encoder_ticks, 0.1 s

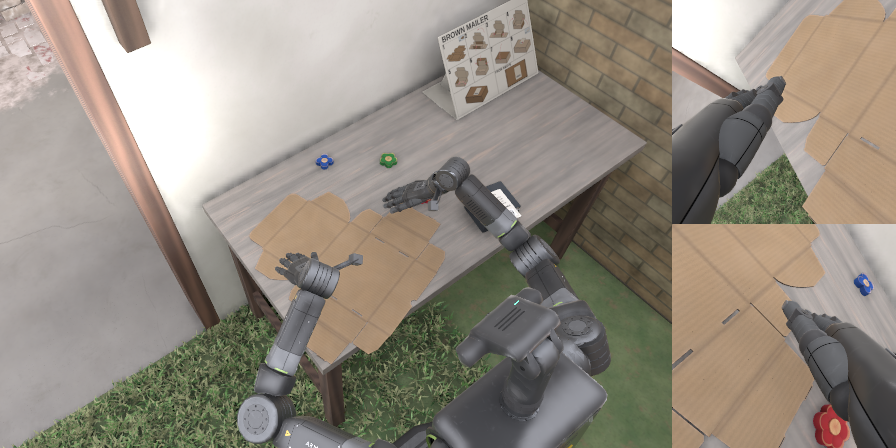R joints 63 34 -28 73 55 -87 -14, 620 -304 859, -12 -7 -99, 88 46 -14, 28, tips 56 104 75, 27 140 101, 4 153 102, -18 145 97, -39 120 89. L joints 81 30 -56 101 52 -97 48, 555 113 961, -5 1 -100, -99 13 5, 28, tips 56 -104 74, 26 -141 101, 5 -153 102, -18 -145 98, -40 -121 88. Torso joints 216. Base. Camera -36 419 2153, 49 -32 -81, -59 -81 -3
2761,2439,1731,2877,2669,1062,1892,28,56,104,75,27,140,101,4,153,102,-18,145,97,-39,120,89,2973,2390,1412,3193,2641,946,2596,28,56,-104,74,26,-141,101,5,-153,102,-18,-145,98,-40,-121,88,216,0,0,2048

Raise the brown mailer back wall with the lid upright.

2728,2435,1729,2867,2660,1101,1880,28,56,104,74,26,143,97,4,153,102,-17,145,97,-40,122,86,2910,2453,1418,3264,2665,975,2563,29,56,-104,75,27,-143,97,5,-153,102,-18,-145,98,-40,-123,85,216,0,0,2048
